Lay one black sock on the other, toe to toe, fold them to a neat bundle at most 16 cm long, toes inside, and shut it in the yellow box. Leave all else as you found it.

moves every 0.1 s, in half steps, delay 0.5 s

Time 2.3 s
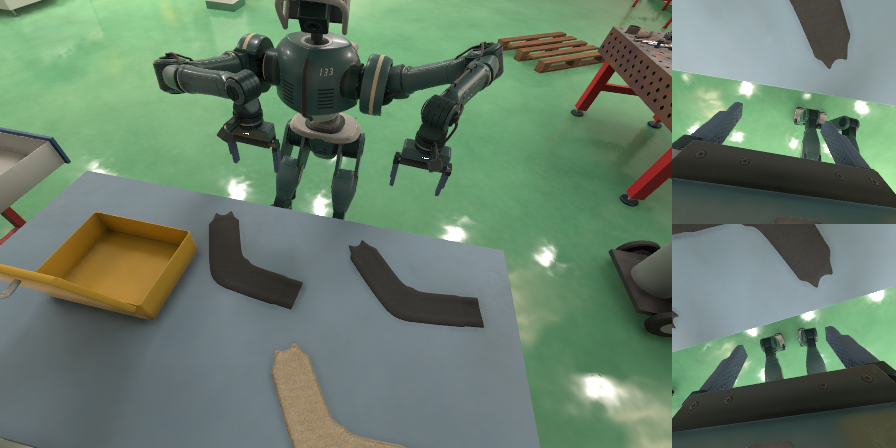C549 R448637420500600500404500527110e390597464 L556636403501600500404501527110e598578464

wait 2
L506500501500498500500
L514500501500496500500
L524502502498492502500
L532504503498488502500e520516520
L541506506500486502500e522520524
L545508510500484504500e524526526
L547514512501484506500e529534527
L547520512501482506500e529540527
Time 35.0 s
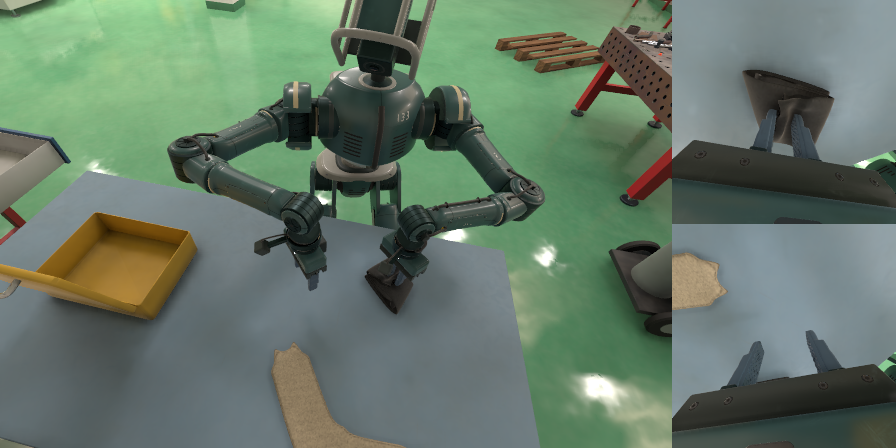C549 R486657345500600500450500587059e423606386 L544670353500600500443500582028e612622382

R606508535489500493500 L591474464500482500500
R604510534489502493500 L602488471500478500500
R592512529 L610494475500478500500
R580514526497500499503e563498473 L610498477500480500500
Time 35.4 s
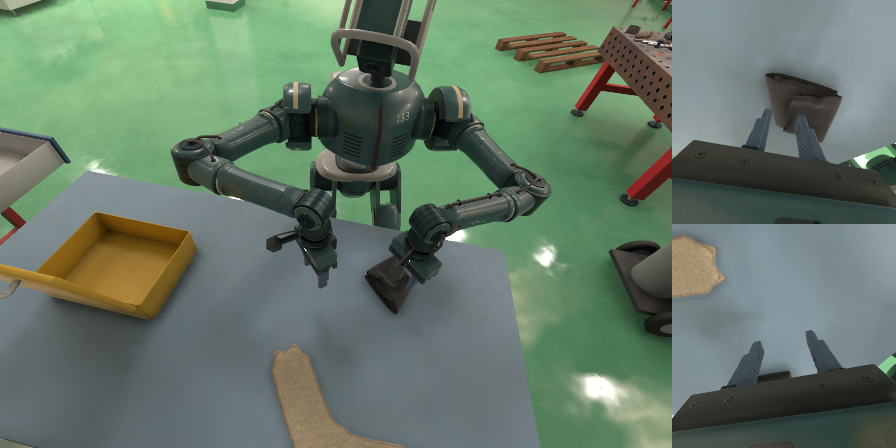C549 R496657349502600496450504587059e428606383 L550661346500600500442500581034e614616383

R573518524e564496477 L611498479499480498500
R571522525 L610498481499482498500
R564524523 L600498484500486500500
R554520518 L582500488500490500500
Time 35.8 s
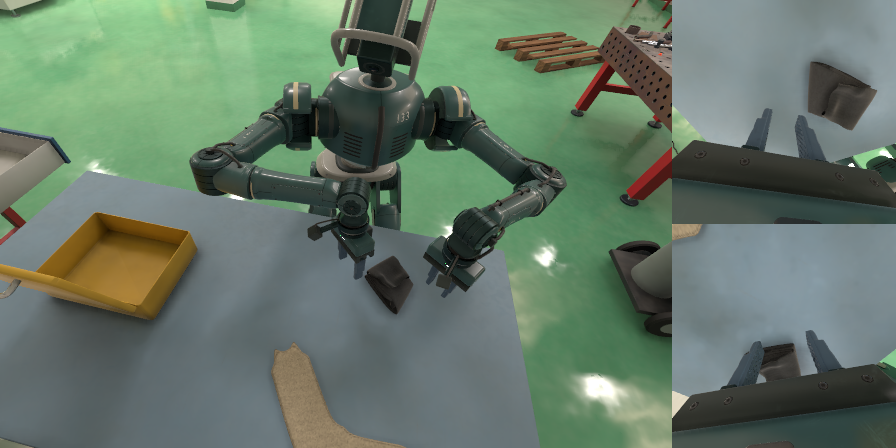C549 R517659356505599490451512586059e441606376 L570657339500600500431500572034e625615388

R531512511 L546502493499494498500e518496515
R512506505 L516500499e509492508
hold
hold
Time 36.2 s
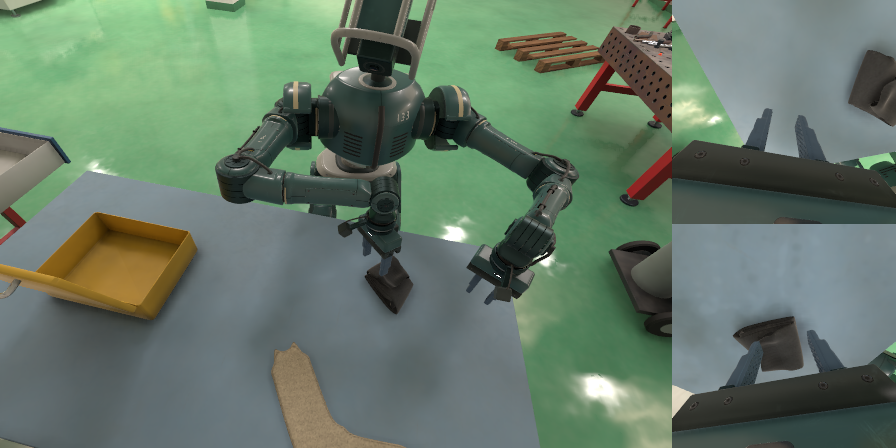C549 R532663361505599489451512586062e454607371 L593656335500600500422500563034e635615395

R499518498
R501540497
R502552499
R504552501
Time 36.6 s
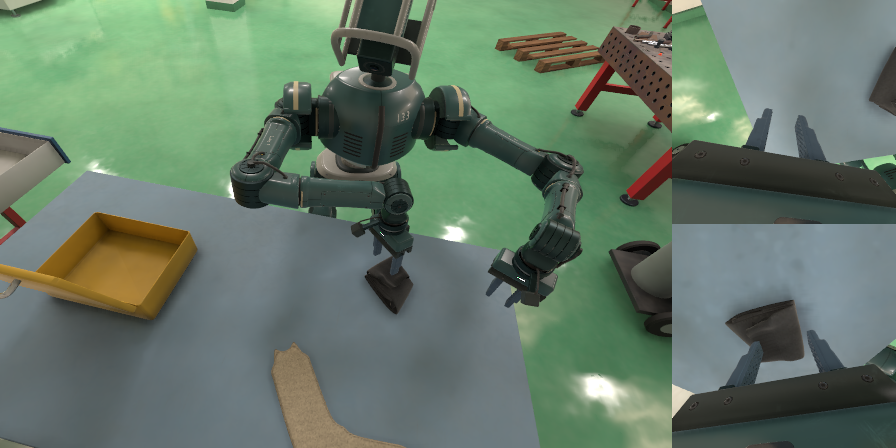C549 R536665362505599489451512586062e459608371 L599656335500600500420500561034e638614398

R502542499
R499530498
R500524500
R500522500
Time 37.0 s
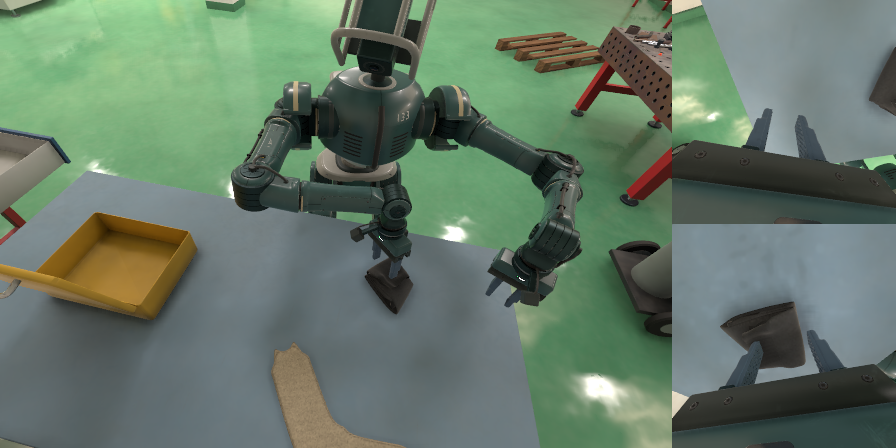C549 R537672362505599489451512586062e459611370 L599656335500600500420500561034e638614397

R501518496
R502514493503500501489
R503514491
R503514491503500501480
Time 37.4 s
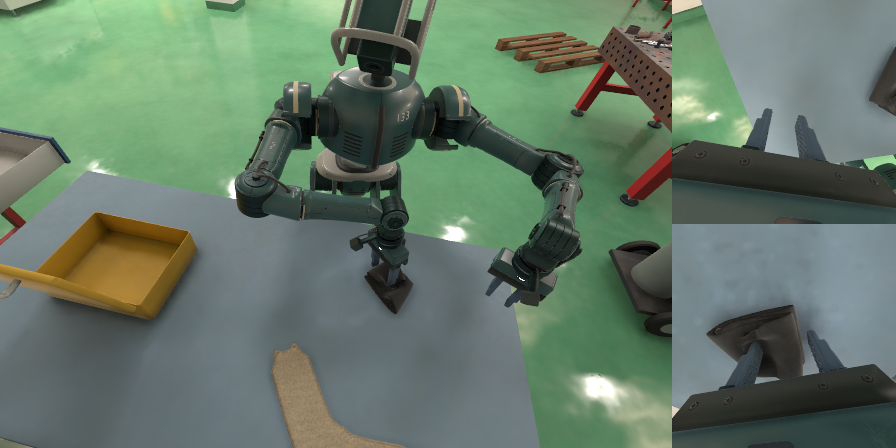C549 R537678362506599489451512586062e459615370 L599656335500600500420500561034e637614397

R504514492
R502516493505500503486
R502516493
R501516496505500503490
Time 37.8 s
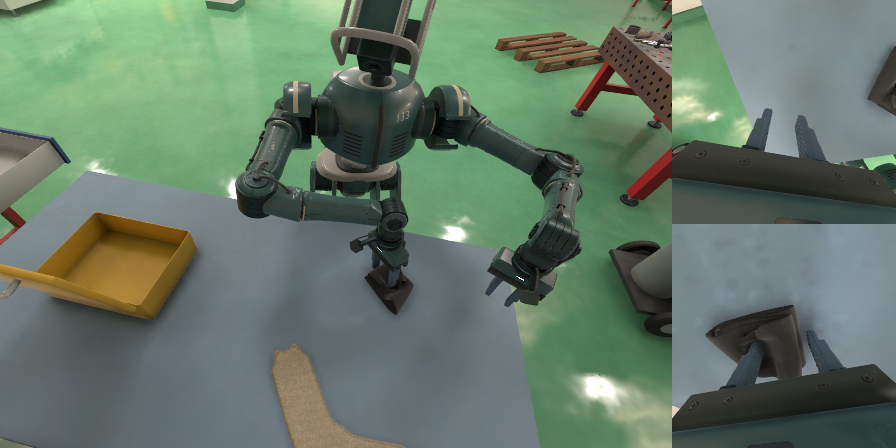C549 R538679360507599488451514586049e460615370 L599656335500600500420500561034e637614397

R501516496505500503488
R502518493505500503483
R502518493
R502518493503500503492
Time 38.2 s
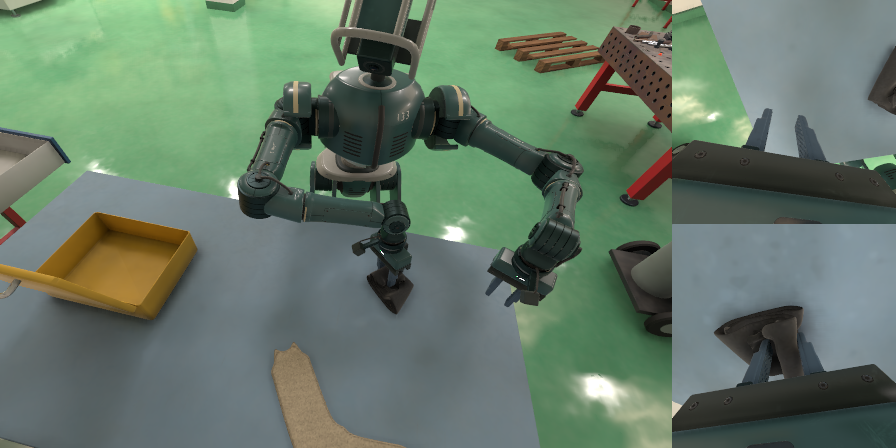C549 R539678358507599487451515586028e461615370 L599656335500600500420500561034e637614397

R502518493503500503492
R502516493503500501492
R501516496503500501492
R501512496503502503493
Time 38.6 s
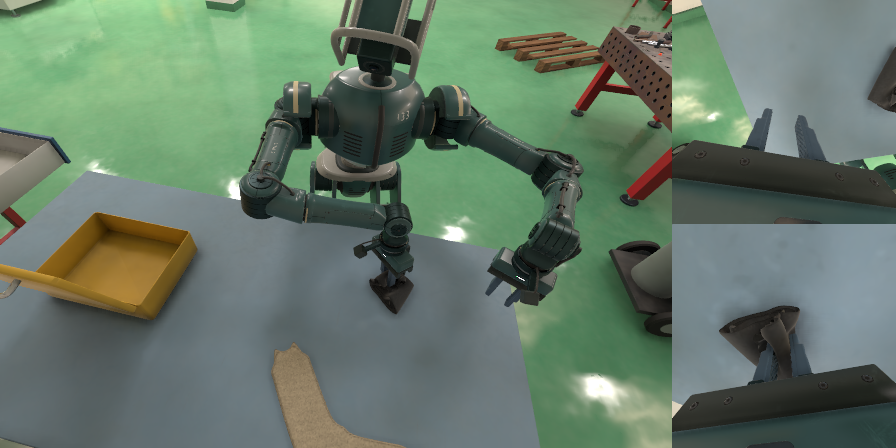C549 R540678357507599488451514586015e462615370 L599656335500600500420500561034e637614397

R503494489508500506493
R508470480513500508494
R512446479515500508500
R513428483513500508500
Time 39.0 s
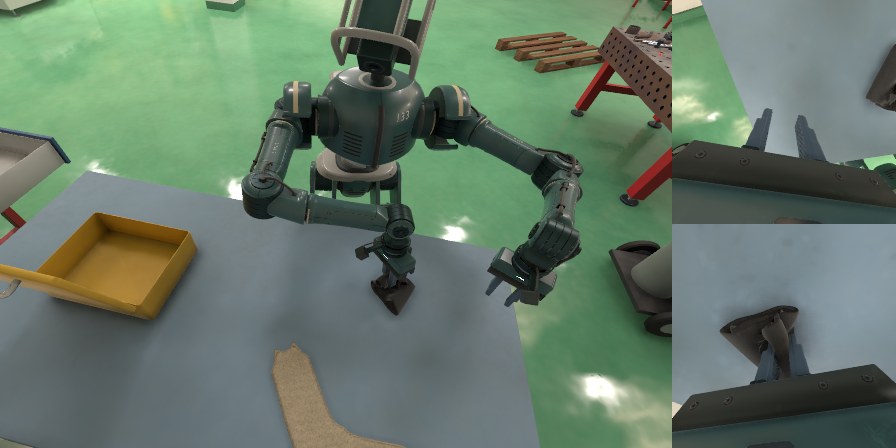C549 R541678356507599489451513586013e463615370 L599656335500600500420500561034e637614397

R510410484508500506500 L500500500
R508400487
R505406490
R503426495
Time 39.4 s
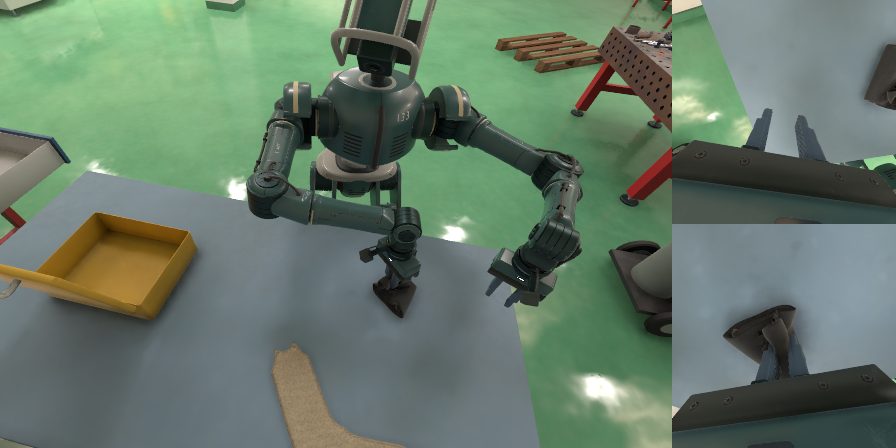C549 R542672353502600496451504587012e467613369 L599657334500600500420500561034e637614397

R500458500
R500484500
hold
hold
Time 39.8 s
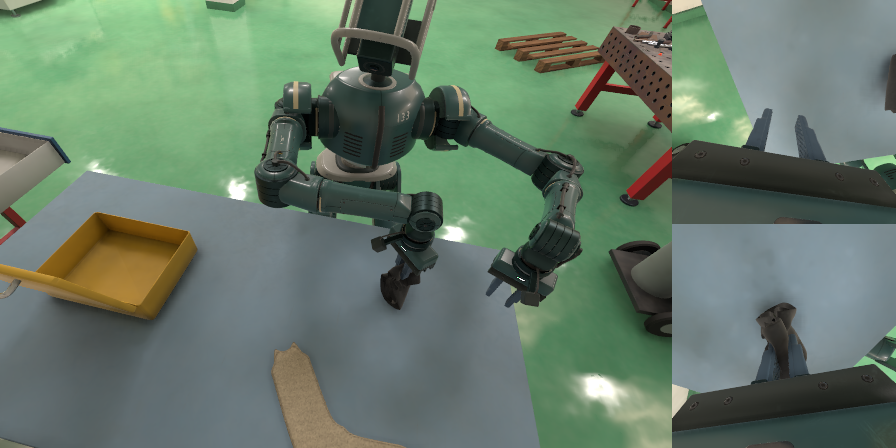C549 R544651349500600500451500587012e472603370 L599656335500600500420500561034e637614397

hold
hold
hold
R500500500502500499500
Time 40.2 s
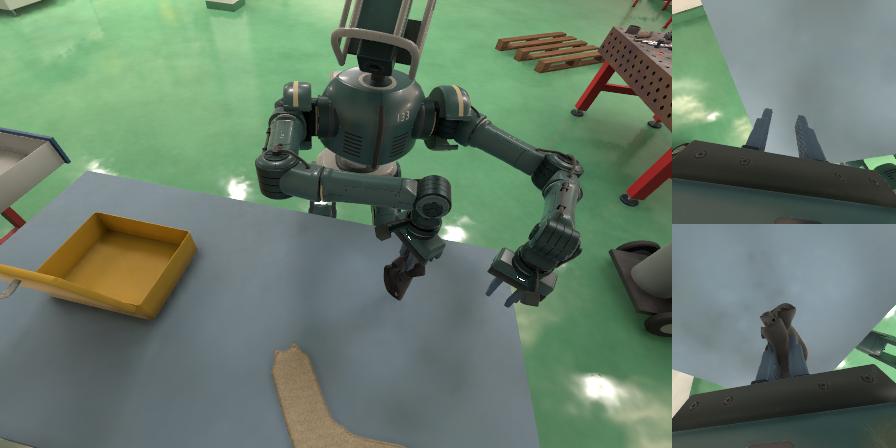C549 R544647349500600500451500587012e472600371 L599656334500600500420500561034e637614397

hold
hold
hold
hold
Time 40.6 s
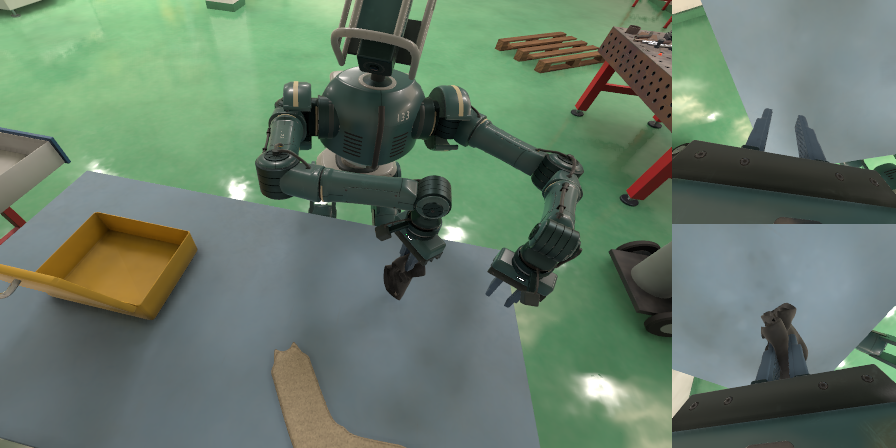C549 R544648349500600500451500587012e472600370 L599656334500600500420500561034e637614397

hold
hold
hold
hold
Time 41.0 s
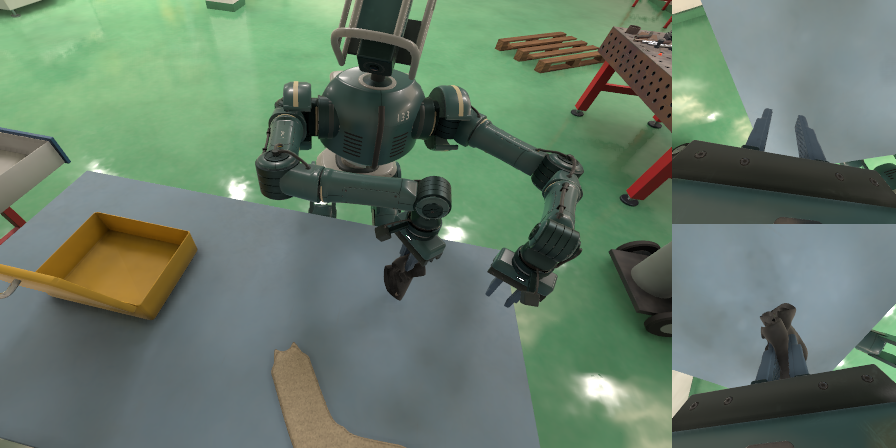C549 R544647349500600500451500587012e472601370 L599656335500600500420500561034e637614397

hold
hold
hold
hold
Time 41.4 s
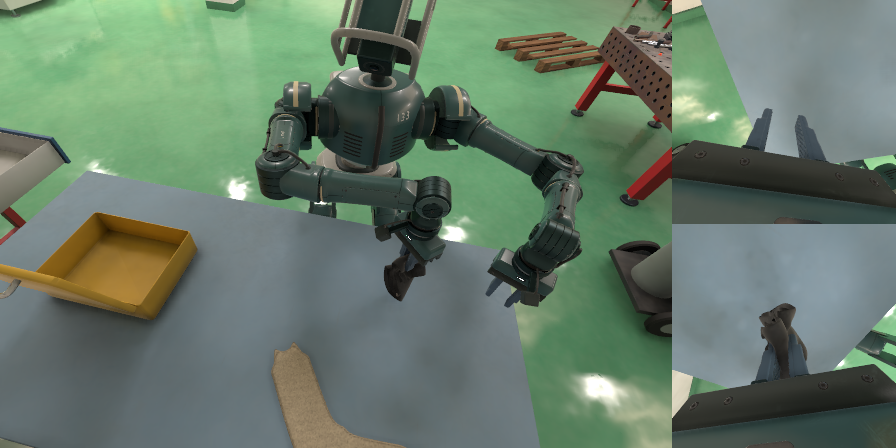C549 R544648349500600500451500587012e472601370 L599657334500600500420500561034e637614397

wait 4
R496498499
R473486500500502500500
R445472499500504500500
R420458499500506500500
R405452499500506500500
R397454500500508500500
R392460499501508502500
R390474498501508502500
R388488499503508501500e411502535
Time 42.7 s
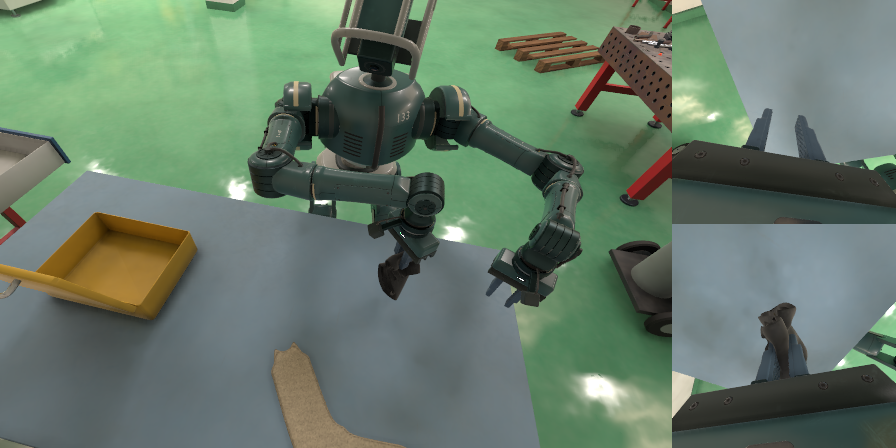C549 R536644349500600500453500588012e463599371 L599657334500600500420500561034e637614397

R386496499502510499500e411504542
R386498497500510500500
R386500497501510502500
R386500499501510502500
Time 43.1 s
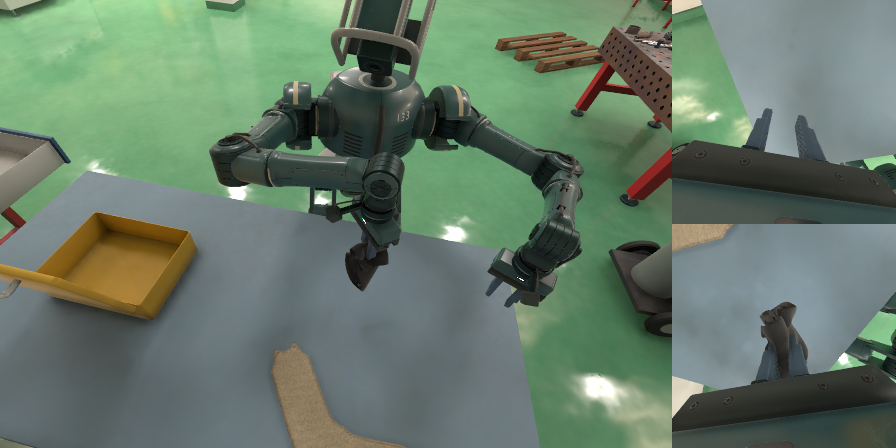C549 R515635349500600499457501590012e444597376 L599657335500600500420500561034e637614397

R386500499501510502500
R386500499500510500500
R386500499500510500500
R386500499500510500500
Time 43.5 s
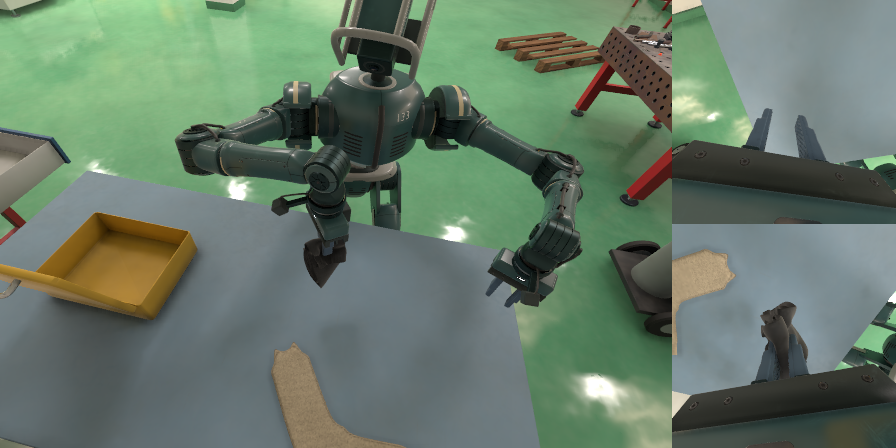C549 R491634349501600500463500593012e426598386 L599656335500600500420500561034e637614397

R386500499501510502500
R386500499501510502500e463506554
R386500497501510502500
R386500497500510500500
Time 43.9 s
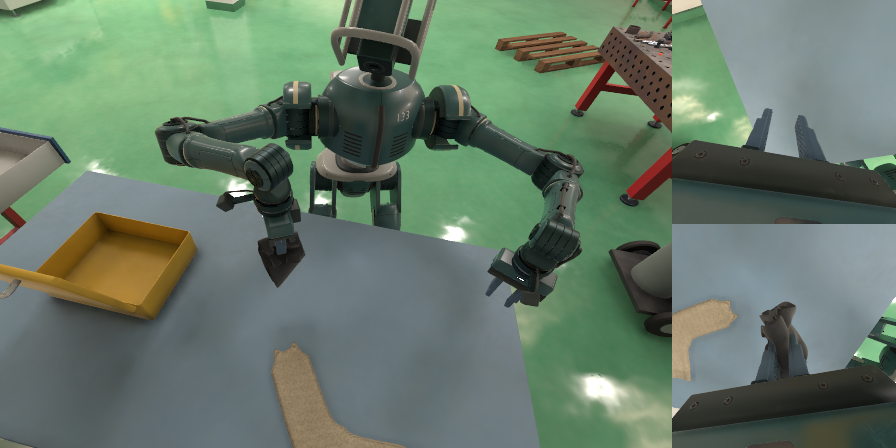C549 R467634349501600500470500595012e412602398 L599657334500600500420500561034e637614397

R386500499500512500500
R386500499500512500500
R388500499501510502500
R388500499501510502500
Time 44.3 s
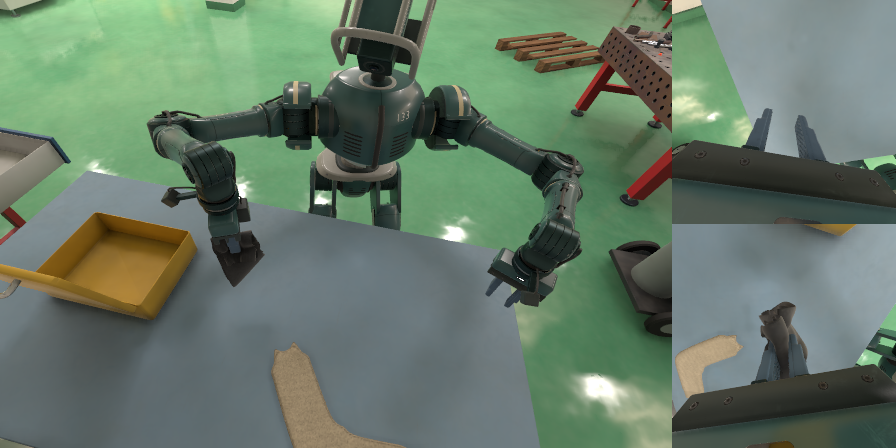C549 R443634348500600500477500597012e404604409 L599657334500600500420500561034e637614397

R388500499499512503500
R388502499498512501500
R390516498
R394532497
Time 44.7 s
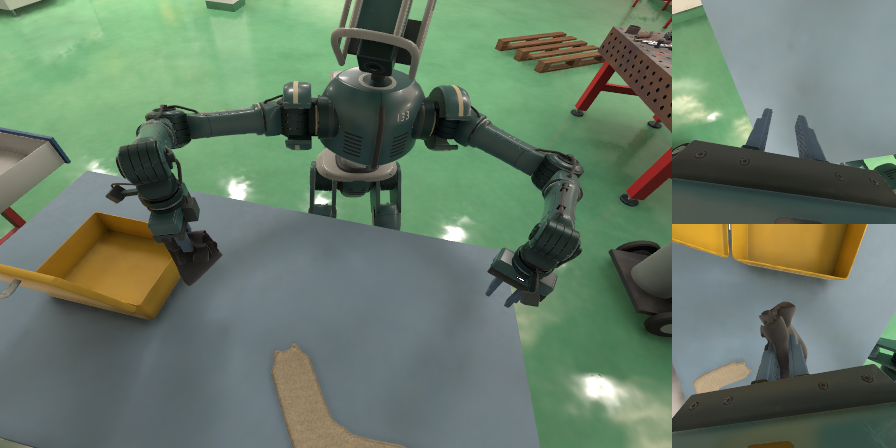C549 R419634348501600500484500599012e400606416 L599656335500600500420500561034e637614397

R404552496501502502500
R414568494
R425584495
R437590500
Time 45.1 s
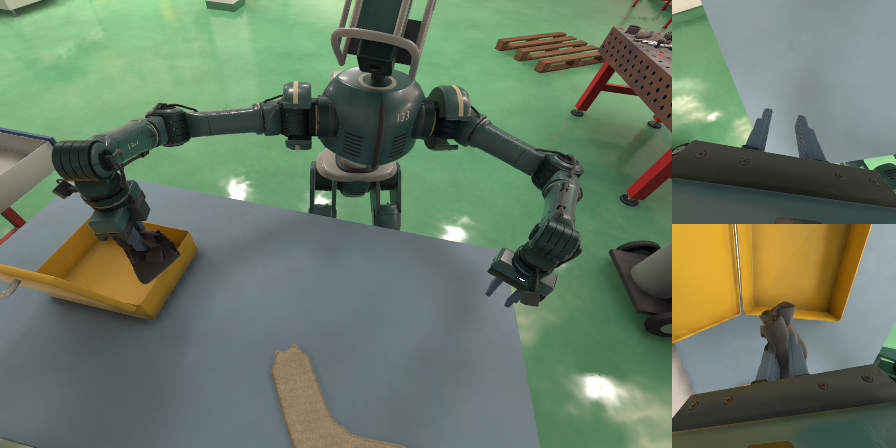C549 R396634348501600500491500600012e400607417 L599656335500600500420500561034e637614397

R457582510e497516509
R476572518e490514526
R491562530
R498556539
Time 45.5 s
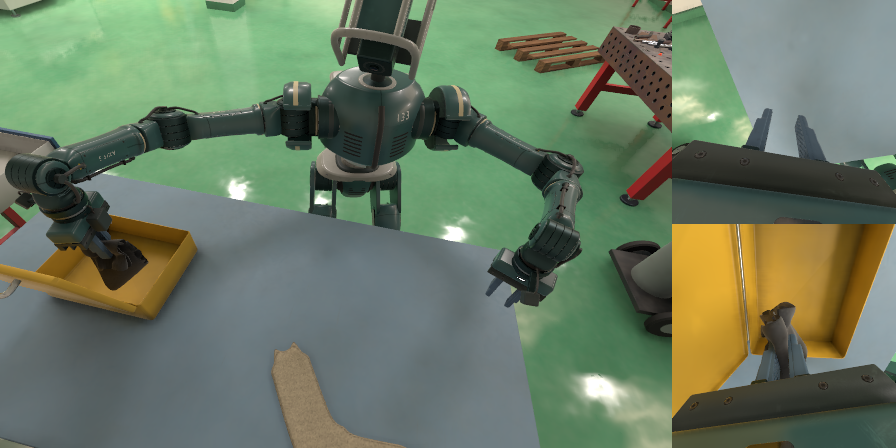C549 R376646347501600501492499600012e400609415 L599657334500600500420500561034e637614397

R500546540
R500540538
R497534537
R497530535
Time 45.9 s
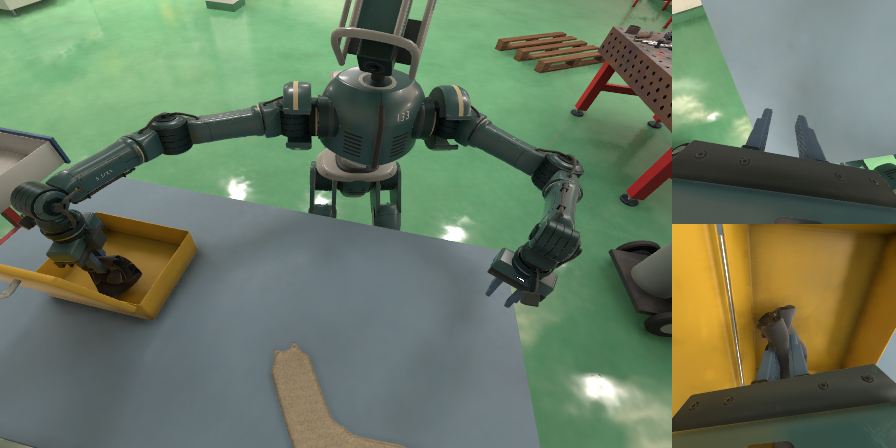C549 R368663350500600501492499600012e398613419 L599656334500600500420500561034e637614397

R499518523
R501508508
R501502502500500500500
R500502500
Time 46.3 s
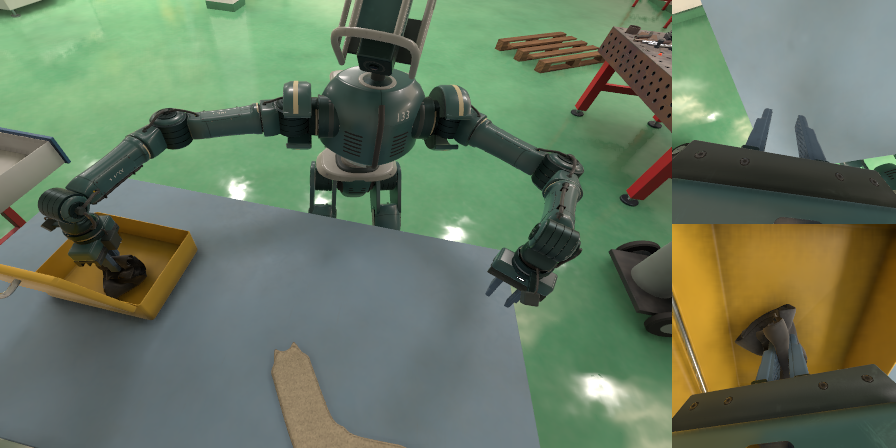C549 R367673359500600500492500600012e395614429 L599657335500600500420500561034e638614397

hold
hold
R499502504
R499502511500502500510
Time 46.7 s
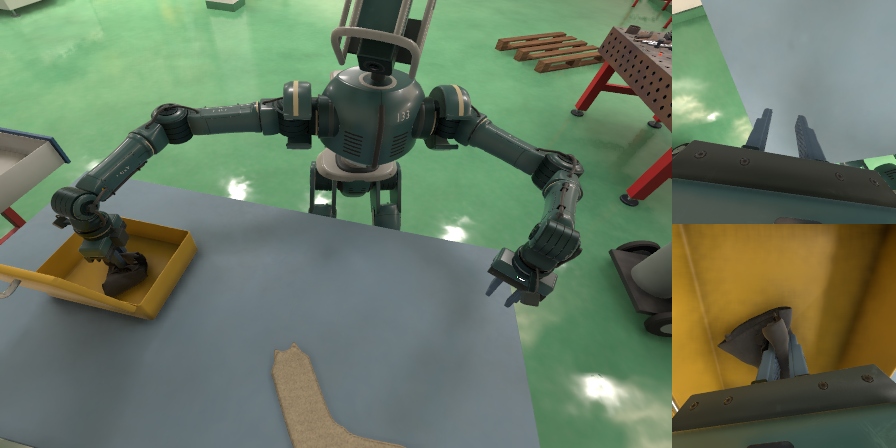C549 R367675362500600500492500600012e395614432 L599657335500600500420500561034e638614397

R499500515
R499500515500500500511
R497500511
R499498509500500500515
R499498509
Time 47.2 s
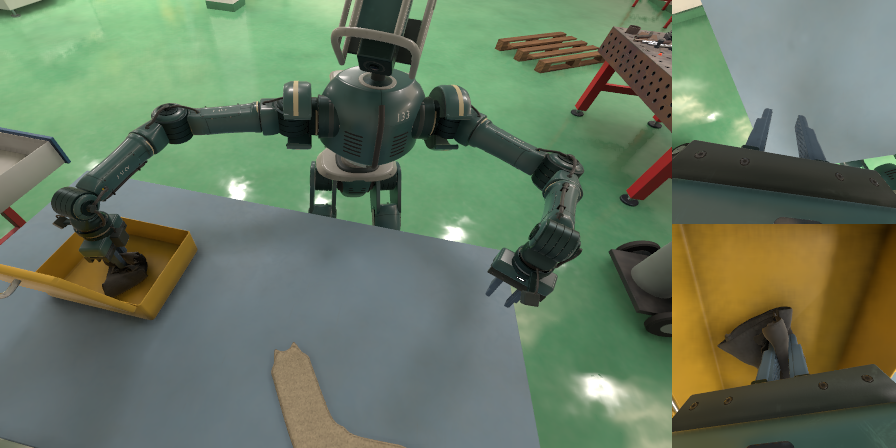C549 R367675363500600500492500600016e395614433 L599657334500600500420500561034e638614397

R498494507500500500521
R500474506
R500450506
R500420506
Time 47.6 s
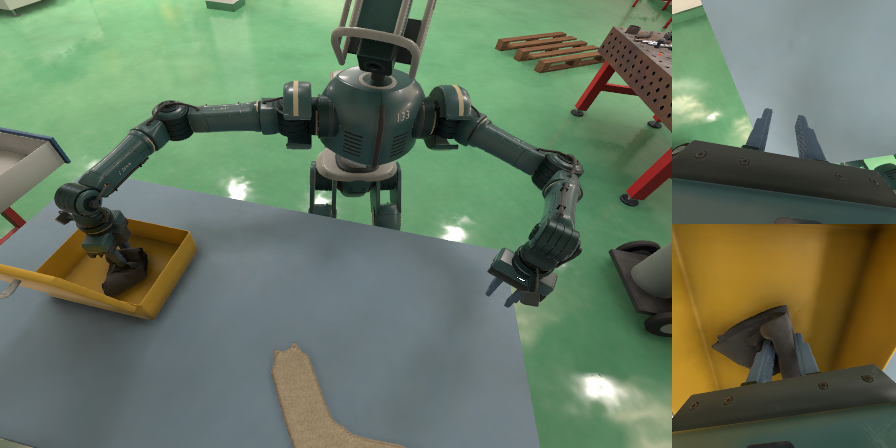C549 R367675366500600500492500600036e394614436 L599657334500600500420500561034e637614397

R501398504
R510388497494506500500
R517390486485512501500
R529398474481514500500
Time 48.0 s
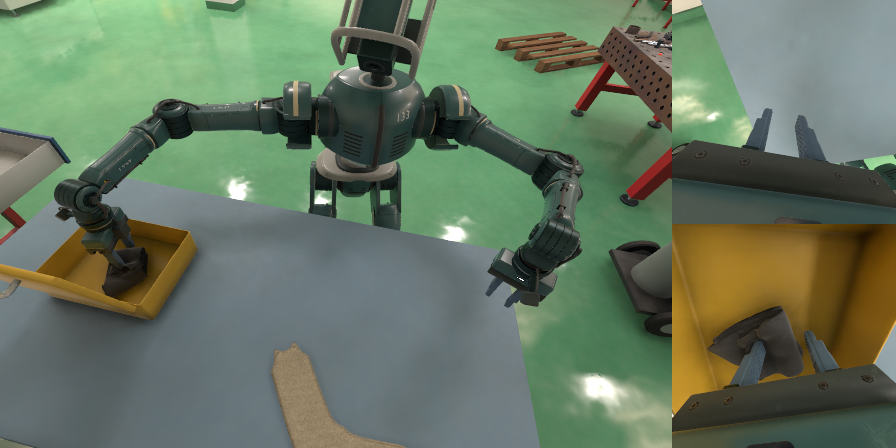C549 R367671367500600500492500600057e394613438 L599657334500600500420500561034e637614397

R544404460479514500505
R553410449480514502500
R555414444480514502500
R556418440479514500500
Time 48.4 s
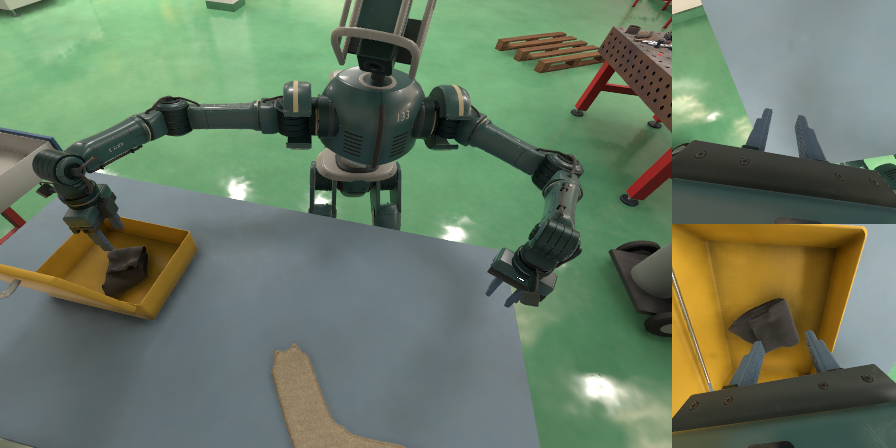C549 R368650367500600496495504600057e394612438 L599657334500600500420500561034e637614397

R554422434479514500512e512478454 Le502500499
R543426425477514501500e517472448
R530434417475516502500
R511450417477510501500
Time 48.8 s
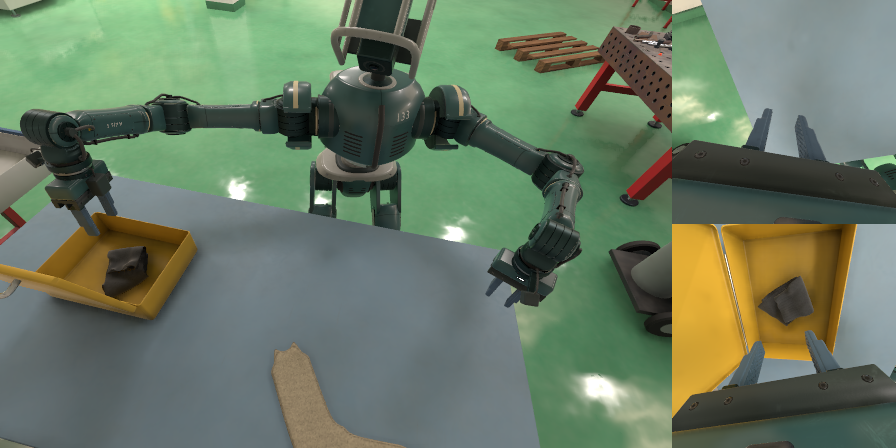C549 R377630358497598481505519598057e395610432 L599657335500600500420500561034e637614397

R497464419482504502500
R485476423486500502500
R483482423489500504500
R482488426490500503500
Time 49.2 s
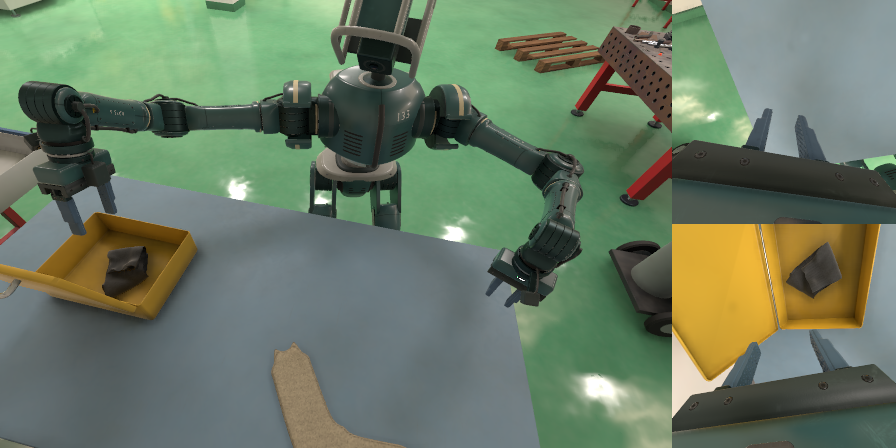C549 R387612342493593464516537592069e398605422 L599657335500600500420500561034e637614397

R483494434490500503500
R489498459
hold
hold
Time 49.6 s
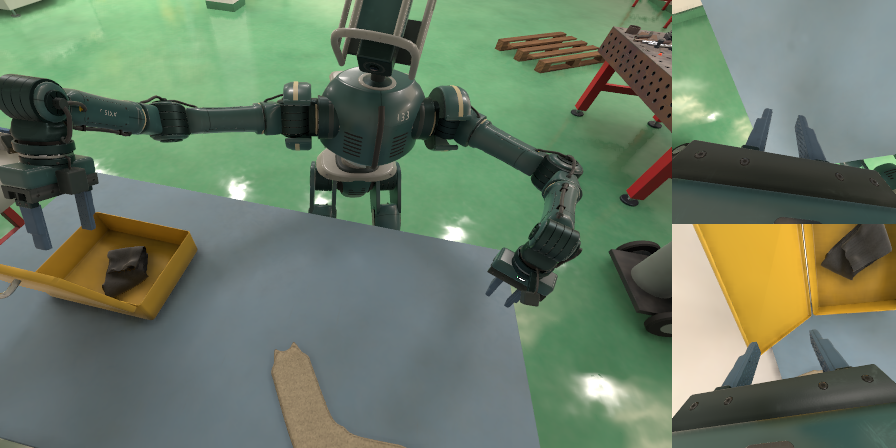C549 R386606325491589455517546587069e404600410 L599656334500600500420500561034e637614397

hold
hold
hold
R496522489
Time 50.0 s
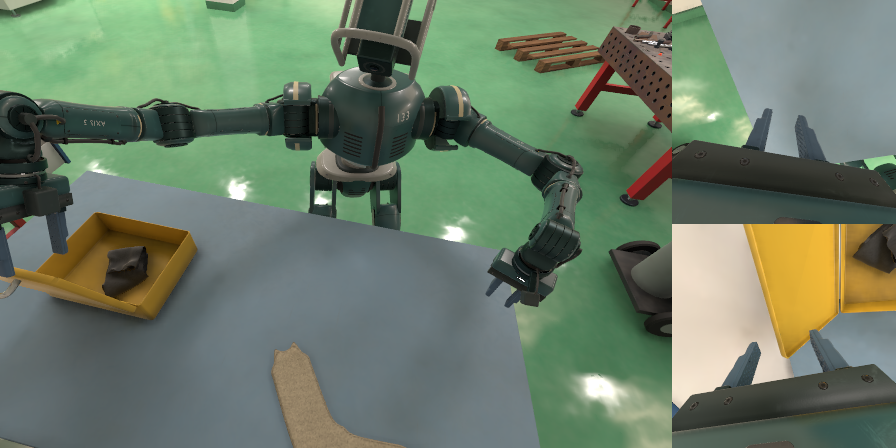C549 R384605316491587451517550585069e409597403 L599657334500600500420500561034e637614397

R491542478
R489556474
R492554482
R494542502498500501500
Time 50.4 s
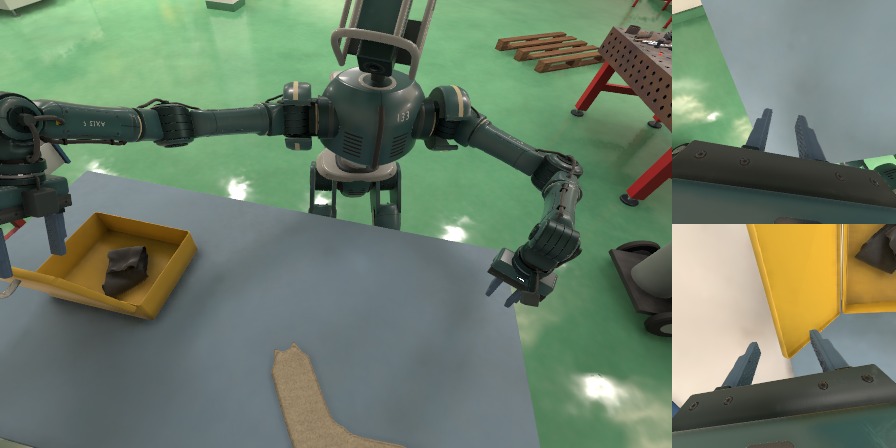C549 R384605316490587451517550585069e409597403 L599657334500600500420500561034e637614397

R499524523496500501495
R505504549494500502500
R512490568494500500490
R515488584494500500500
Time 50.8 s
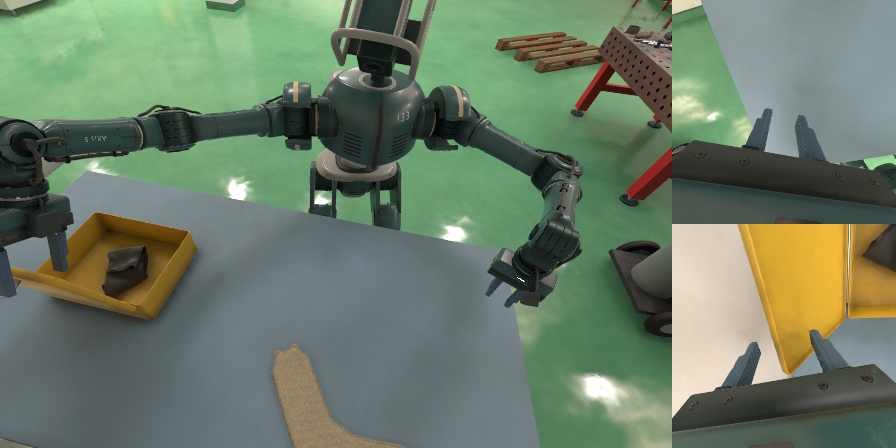C549 R382615312490587451517550585069e409601402 L599657334500600500420500561034e637614397

R517492589492500501483
R516498596490500501500
R518510599490498501500
R518524601490498501500
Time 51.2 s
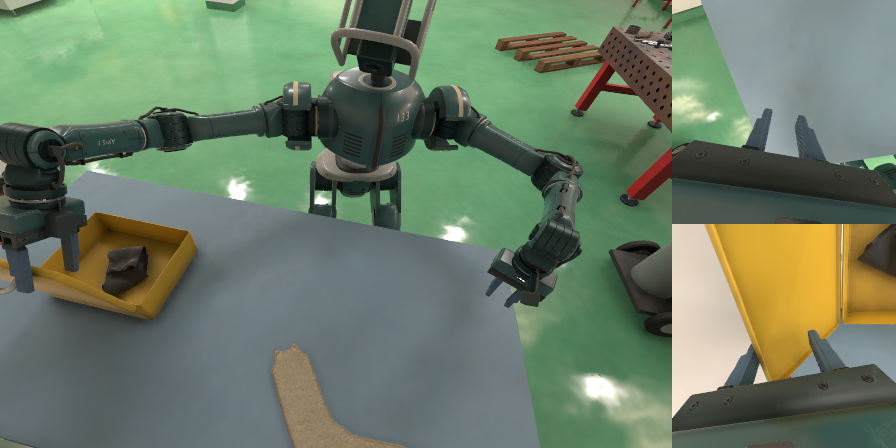C549 R383617320489585448516553583058e401606414 L599657334500600500420500561034e637614397

R520536599490500501500
R518552593488500502500
R515564584488500502500
R513572572490500501500e527536607
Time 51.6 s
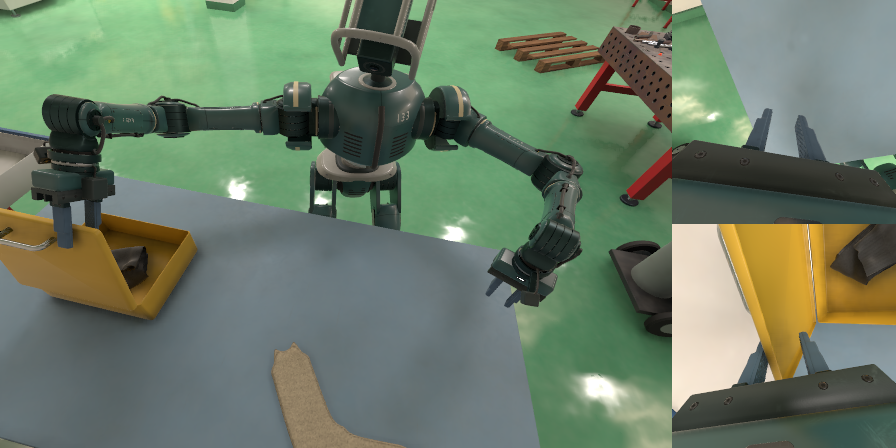C549 R387617342488580441515560578041e394611436 L599657334500600500420500561034e637614397

R512570561492500501500
R509570547492498501500
R507568540494500502500
R506564530494500502500e527518550
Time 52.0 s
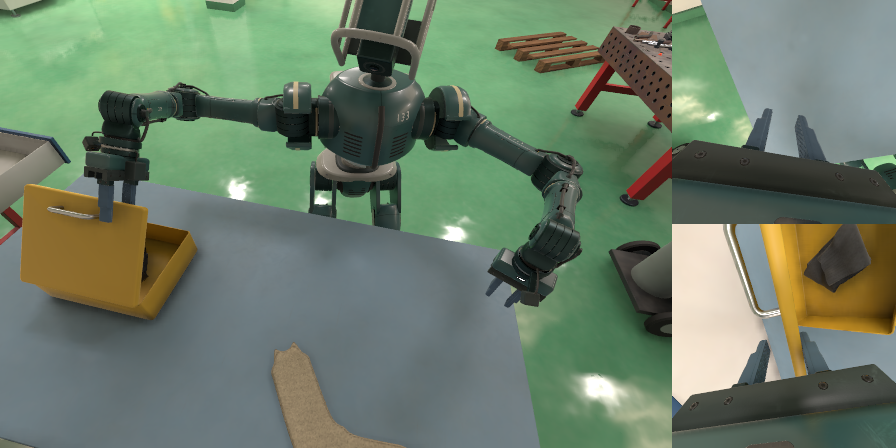C549 R390627359487575435514567573042e395615464 L599657335500600500420500561034e637614397

R504558524494500502500
R502554518494500500500
R501548516496500501500
R502528520
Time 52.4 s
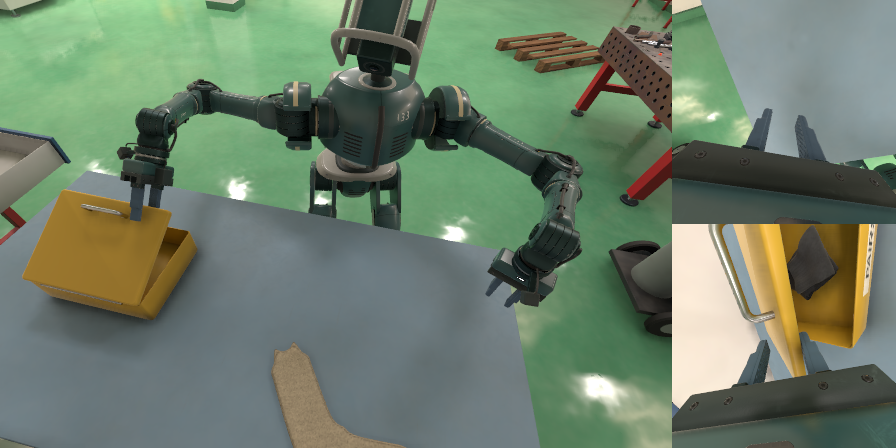C549 R393643371486570430513571569042e401620481 L599656335500600500420500561034e637614397

R505508528
R506496532
R506492530e521508525
R507484527508500498500
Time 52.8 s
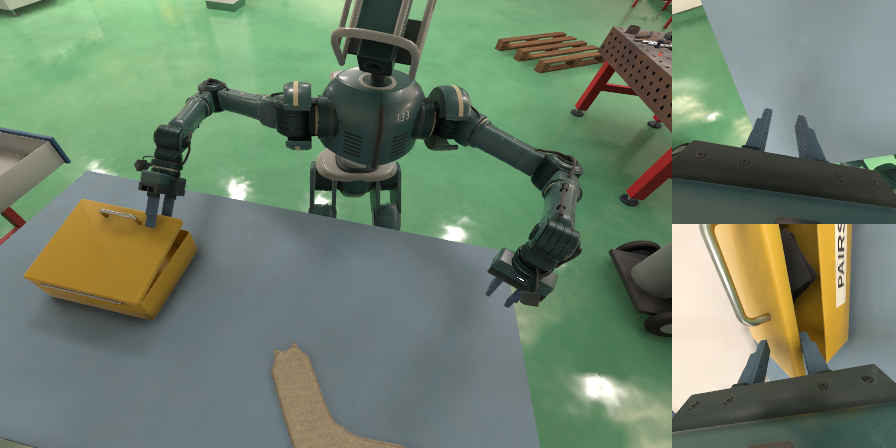C549 R393653374486567427513574566042e406623489 L599657334500600500420500561034e637614397

R507476527518500496500
R506462523527500493500
R504446520534500493500
R504436513534500493500
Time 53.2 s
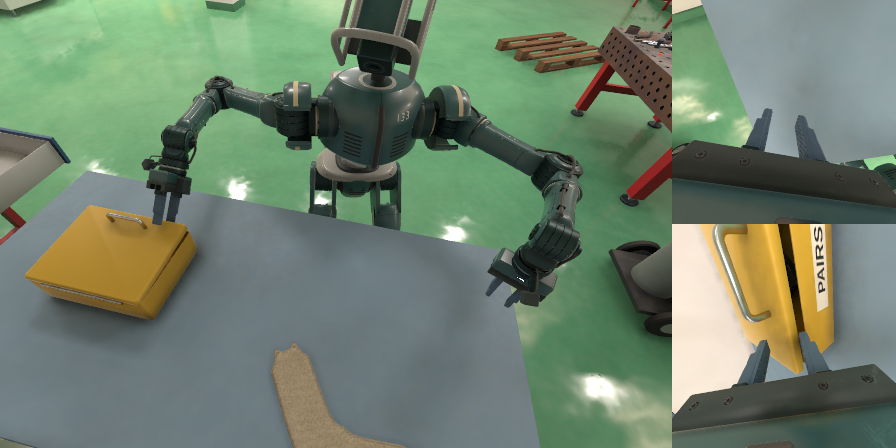C549 R394653380486567427513574566041e410624494 L599656334500600500420500561034e637614397

R505438509527498493500e466472448
R502460506515500495500
R501484502506500498500
R500498500
